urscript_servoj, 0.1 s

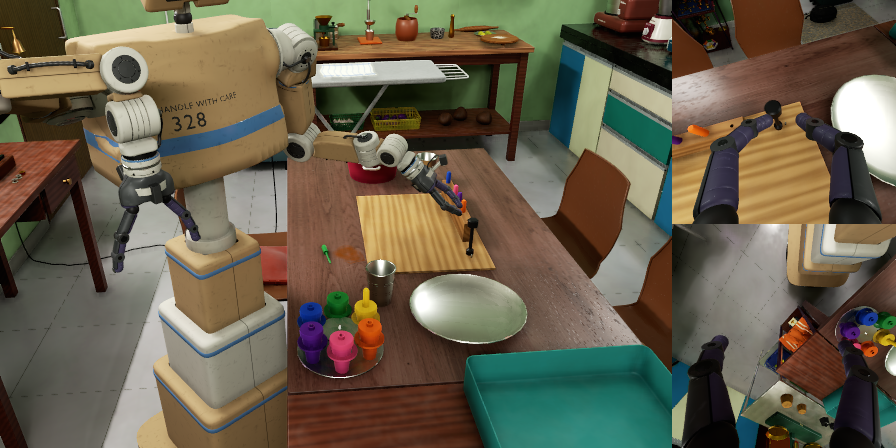R joints 116 43 -101 128 -84 19 85, 309 -268 361, 0 0 -100, 0 100 0, 126, tips 0 -74 146, 0 74 147. L joints -19 11 28 112 -5 -51 114, 348 555 161, 62 45 -65, 57 -82 -2, 26, tips 0 22 146, 0 -21 146. Torso joints 615. Base. Camera 1178 -628 882, -65 59 -48, 68 74 -2
servoj([2.0295, 0.7538, -1.7625, 2.2423, -1.4618, 0.3340, 1.4759]) # right
rq_move(0) # right
set_thumb([0.000, -0.074, 0.146]) # right
set_index([0.000, 0.074, 0.147]) # right
servoj([-0.3315, 0.1891, 0.4927, 1.9500, -0.0912, -0.8818, 1.9893]) # left
rq_move(202) # left
set_thumb([0.000, 0.022, 0.146]) # left
set_index([0.000, -0.021, 0.146]) # left
set_torso([0.615])
set_base([0.000, 0.000, 0.0000])

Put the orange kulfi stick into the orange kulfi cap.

servoj([2.0276, 0.7532, -1.7636, 2.2422, -1.4610, 0.3316, 1.4762]) # right
servoj([-0.3276, 0.2031, 0.5399, 1.8711, 0.0119, -0.8441, 1.9884]) # left
